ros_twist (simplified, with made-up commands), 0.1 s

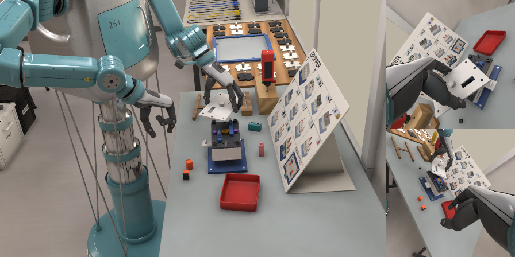R 411 -248 1019, 0 0 -100, 57 82 0, 17, tips 15 24 124, 15 69 125, 7 44 74. L 432 38 962, -6 -2 -100, -100 -8 6, 84, tips 15 0 125, 24 -100 126, 6 -98 125. Base. Camera 1036 -1015 1599, -49 71 -51, 85 52 -9

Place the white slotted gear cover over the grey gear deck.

right_twist: {linear: {x: 0.000, y: 0.000, z: 0.000}, angular: {x: 0.00, y: 0.00, z: 0.00}}
right_gripper: {position: 0.018}
right_thumb: {thumb_x: 0.000, thumb_y: 0.000, thumb_z: 0.000}
right_index: {index_x: 0.000, index_y: 0.000, index_z: 0.000}
right_middle: {middle_x: 0.000, middle_y: 0.000, middle_z: 0.000}
left_twist: {linear: {x: 0.057, y: -0.081, z: -0.008}, angular: {x: 0.03, y: -0.16, z: 0.65}}
left_gripper: {position: 0.069}
left_thumb: {thumb_x: 0.000, thumb_y: 0.000, thumb_z: 0.000}
left_index: {index_x: 0.000, index_y: 0.000, index_z: 0.000}
left_middle: {middle_x: 0.000, middle_y: 0.000, middle_z: 0.000}
cmd_vel: {linear: {x: 0.000, y: 0.000}, angular: {z: 0.00}}
